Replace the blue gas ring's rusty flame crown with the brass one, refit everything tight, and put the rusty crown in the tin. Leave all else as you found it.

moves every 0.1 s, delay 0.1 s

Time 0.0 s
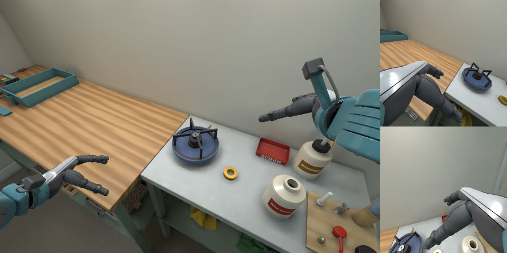C542 R554558331461566564585500552096t515488623i521606624m504606625e617548265 L442605319574563523536492407096t515512623i521394624m504394625e389583217 E515542

hold
B502502505
B508506516
B515511532
B521517547
B526522558
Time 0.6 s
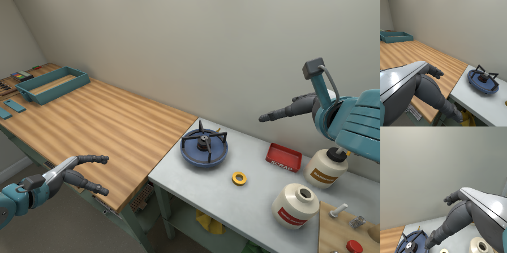C542 R554558331461566564585500552096t515488623i521606624m504606625e617548266 L441605319574563523536492407096t515512623i521394624m504394625e389583217 E515542

B529525564
B530525567
B529525566
B527523561
B523519551
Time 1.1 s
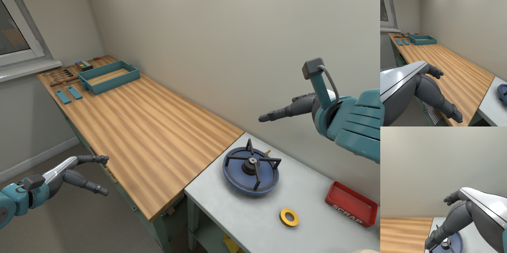C542 R554558331461566564585500552096t515488623i521606624m504606625e617548265 L441605319574563523536492407096t515512623i521394624m504394625e389583216 E515542

B517514539
B510509524
hold
hold
hold
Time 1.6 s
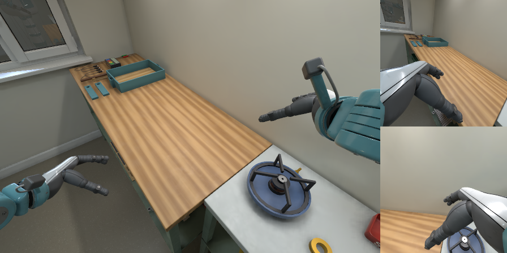C542 R554558331461566564585500552096t515488623i521606624m504606625e617548265 L442605319574563523536492407096t515512623i521394624m504394625e389583217 E515542

hold
hold
hold
hold
hold
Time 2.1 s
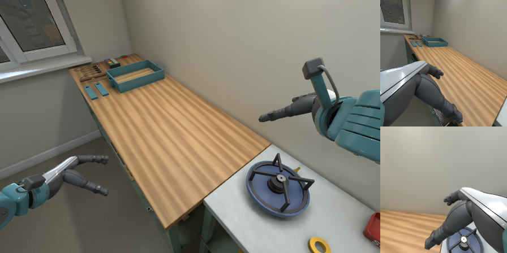C542 R554558331461566564585500552096t515488623i521606624m504606625e617548265 L442605319574563523536492407096t515512623i521394624m504394625e389583217 E515542

E490502
E465508
E432516
E401523
E383526
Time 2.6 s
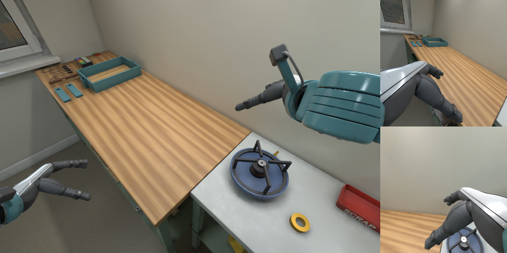C545 R529557342447566553570500571096t515488623i521606624m504606625e605547293 L422604302566563540557492419096t515512623i521394624m504394625e396582191 E501546

E383526
E401522
E434515
hold
hold
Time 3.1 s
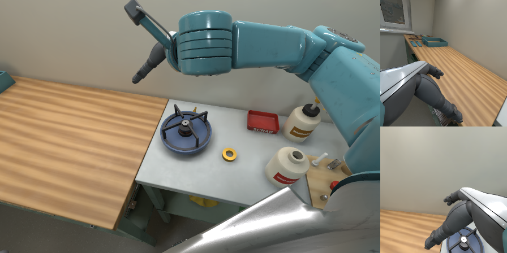C551 R474555343428566522529500596096t515488623i521606624m504606625e565545336 L398602259540563567589492455096t515512623i521394624m504394625e427580148 E473552

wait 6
Ri501500500
Ri502500500m501500500
Rm502500500
Rm502500500
Ri501500500
hold
hold
R502503502500499499500t500501500i500497501m500499500 L503501508499502501500t500499500i500501500m500501500
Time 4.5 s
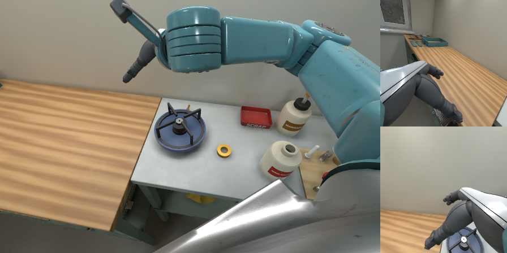C552 R473555343428566521528500596096t515488623i524605624m506606625e564545337 L398602257539563567589492456096t515512623i521394624m504394625e428580147 E472552

R504507504500497498500t500506501i500490501m500493500 L507502518499504502500t500494501i500506501m500507500
R508513507500495497500t500511501i500486501m500488500 L514504533497506504500t500489501i500512501m500512500
R512518510501493496500t500515501i500488500m500488500 L520505546496508506500t500486501i500514501m500512500
R517524514501490495500t500513500i500490500m500488500 L524504555495510507500t500487500i500512500m500512500
R520530517501487493500t500512500i500489500m500488500 L527505559494511507500t500488500i500511500m500512500
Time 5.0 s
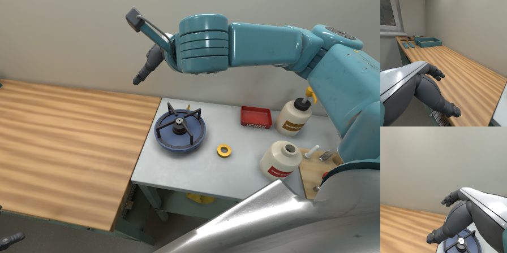C552 R477562346430569515519497598077t515501624i524591626m506594625e576548334 L405604273541569560585495447078t515500624i521408626m504406625e416591165 E472552

R523533518501486492500t500511500i500490500m500488500 L530505560494512507500t500489500i500510500m500512500
R524534519501486492500t500506500i500496500m500494500 L533505560495512507500t500493500i500505500m500505500
R523535519500486492500t500505500i500497500m500495500e534498483 L538505557496511506500t500495500i500504500m500505500
R523535519501486492500t500504500i500497500e527495485 L543505554496510506500t500489499i500507499m500504499
R523535519501486492500t501519498i499489499m500490498 L547504550496509506500t500499500i500502500m500502500
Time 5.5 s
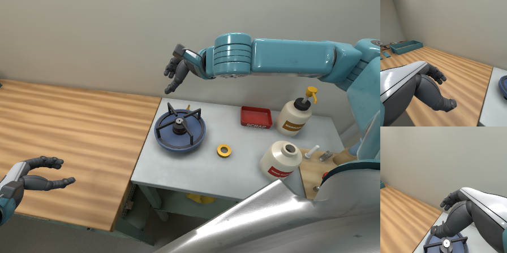C552 R489581355439579499492495600054t515513624i524581626m506582625e595548325 L423608304542579544572499431054t515487624i521419626m504418625e411602204 E472552

R523535519501486492500t500502500i500498500m500498500 L549504547496509505500t500489499i500508499m500504499
R522534519501485492500t500497500i500502500 L550504546497508504500t500504500i500497500m500500501
R522534519501485492500 L551504546497508505500e520494556
R522534518501486492500 L551504545497508505500e507482557
R521532517501487493500 L549504544497508505500m500499500e510478554
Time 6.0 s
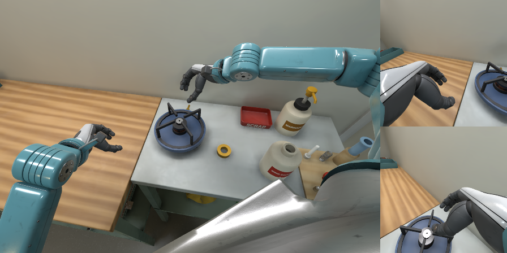C552 R502600365454587486465497594049t515515624i523579625m506579625e600548321 L449610329540586531561501421049t515484624i521421625m504420626e420600236 E472552

R517526514501489494500 L546504542497507504500e522480548
R513521511501491495500 L543503537497507503500
R509515508501494496500 L531502527498505502500
R505509504501496497500 L519502517499503501500e511488518
R502504501 L508501507e501493509
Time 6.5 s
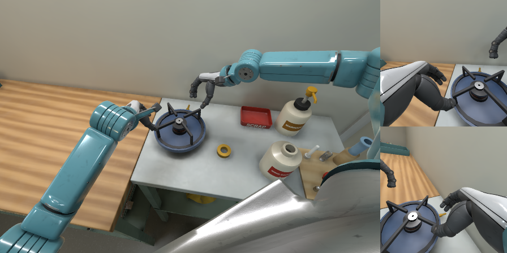C552 R509611371464591480451500587050t515514624i523579625m506579625e598548322 L469612347536591522552500414051t515486624i521420625m504420626e430592253 E472552

L502500502
hold
hold
hold
R497506498t500506500i500494500m500494500 L503507501t500494500i500506500m500506499e498498501
R495513496t500512500i500489500m500489500 L507514502t500489500i500511500m500512499e496496503
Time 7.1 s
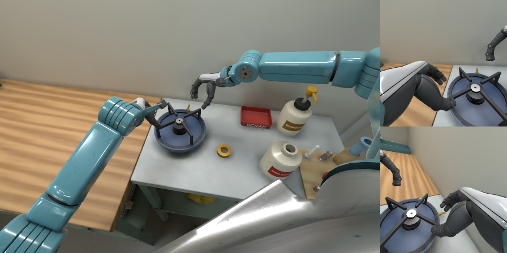C552 R510612371466592480449500586050t515514624i523579625m506579625e598549323 L472613349537591522551500414051t515486624i521420625m504420626e431590256 E472552

R493520494t500512500i500488500m500488500 L509519503t500488500i500512500m500512500e497495503
R492522493t500504500i500495500m500495500 L510521503t500496500i500504500m500504500e499496504
R493518494t500503500i500494500m500495500 L509517503t500498500i500504500m500504500e501496504
R496512497t500503500i500495500m500495500 L506513502t500498500i500504500m500505500e501497503
R498506499i500494500 L503506501m500504500e498496503
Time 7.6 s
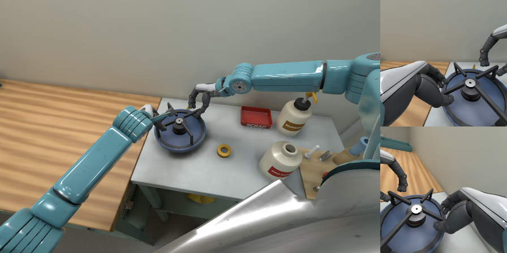C552 R507622368466592480449500586027t515525624i523567626m506567626e595553324 L476622350536591521551500414030t515476624i521431625m504431625e430588258 E472552

Rt500504500i500494500m500495500 Lt500496500i500504500m500504500e496496503
Rt500505500i500494500m500495500 Lt500496500i500504500m500505500
Ri500494500m500495500 L500500500t500496500i500504500
Rt500505500i500494500m500495500 Lt500496500i500504500m500505500
Rt500505500i500494500m500495500 Lt500496500i500504500m500505500
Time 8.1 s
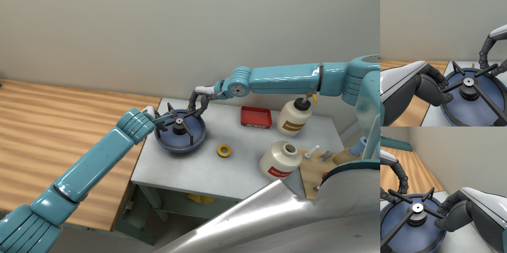C552 R506623368466592480449500586013t516531624i524558626m506559626e595554324 L477623350537591522551500414017t515471624i521438625m504439625e429587259 E472552

Rt500505500i500499500m500494500 Lt500496500i500504500m500505500
Rt500505500i500500499m500499499 Lt500496500i500504500m500505500
Rt499503500 Lt500496500i500505500m500503500
Rt501513496i498489497m500492496 Lt499496500i500505500m500500499
Rt503526488i496482493m499485492 Lt499496500i500502500m500499499
